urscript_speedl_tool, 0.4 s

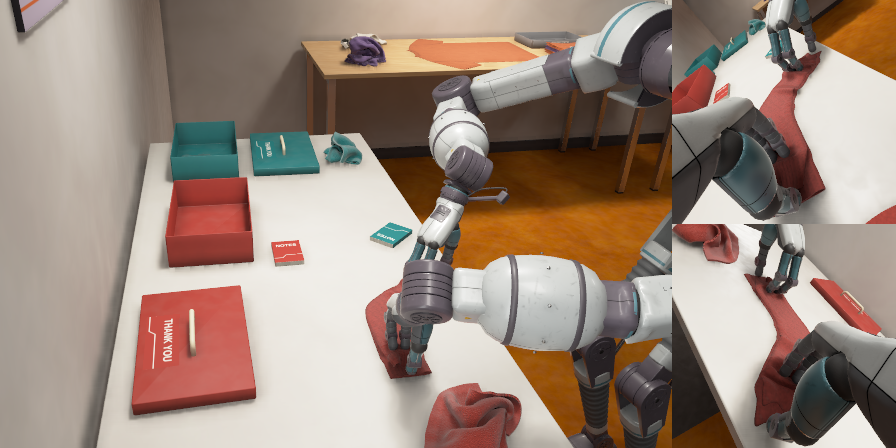R 240 763 1204, -1 100 0, -72 -1 -69, 56, tips 21 23 153, 30 100 154, 6 100 154. L 148 761 920, -1 100 1, 20 2 -98, 46, tips 22 -26 153, 29 -91 155, 6 -93 155. Base. Camera 789, 1 47 88, 100 -2 0

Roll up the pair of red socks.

speedl(in_tool([0.000, 0.001, -0.061, 0.00, 0.00, 0.00]), a=5) # right
rq_move(147) # right
set_thumb([0.000, 0.000, 0.000]) # right
set_index([0.000, -0.016, 0.000]) # right
set_middle([0.000, -0.020, 0.000]) # right
speedl(in_tool([-0.001, -0.002, -0.074, 0.00, 0.00, 0.00]), a=5) # left
rq_move(160) # left
set_thumb([0.000, 0.000, 0.000]) # left
set_index([0.000, 0.000, 0.000]) # left
set_middle([0.000, 0.000, 0.000]) # left
set_base([0.000, 0.000, 0.000])
